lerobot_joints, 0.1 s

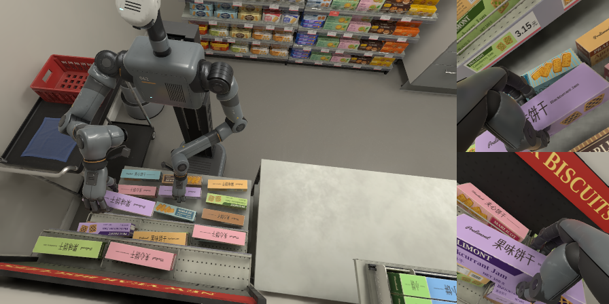R joints 54 36 -38 118 31 -100 59, 589 -54 506, 13 1 -99, 99 5 13, 47, tips 18 16 124, 27 79 125, 6 79 124, -15 78 121. L joints -3 20 -50 104 -15 -68 63, 420 56 90, -11 -7 -99, -99 -10 12, 46, tips 17 -15 123, 26 -78 125, 6 -78 124, -15 -77 121. Torso joints 775. Base. Camera 710 366 1254, -44 -7 -89, -18 98 1
{"right_j1.pos": 53.6, "right_j2.pos": 35.8, "right_j3.pos": -38.0, "right_j4.pos": 117.9, "right_j5.pos": 30.6, "right_j6.pos": -100.2, "right_j7.pos": 58.7, "right_grip.pos": 49, "right_thumb_x.pos": 17.8, "right_thumb_y.pos": 15.6, "right_thumb_z.pos": 123.5, "right_index_x.pos": 26.5, "right_index_y.pos": 79.4, "right_index_z.pos": 124.7, "right_middle_x.pos": 5.6, "right_middle_y.pos": 78.7, "right_middle_z.pos": 124.2, "right_ring_x.pos": -15.4, "right_ring_y.pos": 78.0, "right_ring_z.pos": 120.6, "left_j1.pos": -3.1, "left_j2.pos": 19.9, "left_j3.pos": -50.0, "left_j4.pos": 103.8, "left_j5.pos": -14.5, "left_j6.pos": -68.0, "left_j7.pos": 63.1, "left_grip.pos": 48, "left_thumb_x.pos": 17.2, "left_thumb_y.pos": -15.1, "left_thumb_z.pos": 123.4, "left_index_x.pos": 26.3, "left_index_y.pos": -77.6, "left_index_z.pos": 124.6, "left_middle_x.pos": 5.6, "left_middle_y.pos": -77.8, "left_middle_z.pos": 124.1, "left_ring_x.pos": -15.3, "left_ring_y.pos": -77.0, "left_ring_z.pos": 120.9, "t1.pos": 775.1, "forward.pos": 0.0, "left.pos": 0.0, "turn_left.pos": 0.0}

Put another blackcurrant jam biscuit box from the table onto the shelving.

{"right_j1.pos": 53.7, "right_j2.pos": 35.7, "right_j3.pos": -38.0, "right_j4.pos": 117.8, "right_j5.pos": 30.7, "right_j6.pos": -100.3, "right_j7.pos": 58.7, "right_grip.pos": 33, "right_thumb_x.pos": 18.7, "right_thumb_y.pos": 31.6, "right_thumb_z.pos": 120.6, "right_index_x.pos": 25.6, "right_index_y.pos": 70.2, "right_index_z.pos": 123.8, "right_middle_x.pos": 5.6, "right_middle_y.pos": 74.9, "right_middle_z.pos": 123.7, "right_ring_x.pos": -15.4, "right_ring_y.pos": 76.7, "right_ring_z.pos": 120.9, "left_j1.pos": -1.7, "left_j2.pos": 22.4, "left_j3.pos": -47.5, "left_j4.pos": 112.5, "left_j5.pos": -11.1, "left_j6.pos": -74.9, "left_j7.pos": 59.7, "left_grip.pos": 33, "left_thumb_x.pos": 18.0, "left_thumb_y.pos": -29.5, "left_thumb_z.pos": 121.5, "left_index_x.pos": 25.5, "left_index_y.pos": -68.3, "left_index_z.pos": 123.4, "left_middle_x.pos": 5.6, "left_middle_y.pos": -73.0, "left_middle_z.pos": 123.2, "left_ring_x.pos": -15.3, "left_ring_y.pos": -74.4, "left_ring_z.pos": 120.5, "t1.pos": 774.9, "forward.pos": 0.0, "left.pos": 0.0, "turn_left.pos": 0.0}
